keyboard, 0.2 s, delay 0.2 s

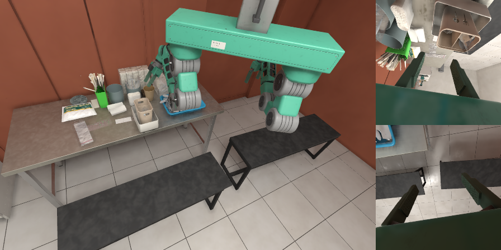R 507 640 1115, -5 100 8, 83 0 55, 104. L -216 716 1076, -50 81 -30, 44 -6 -90, 60. Base. Camera 988, 7 71 70, 100 -9 0

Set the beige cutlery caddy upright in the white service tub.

esc
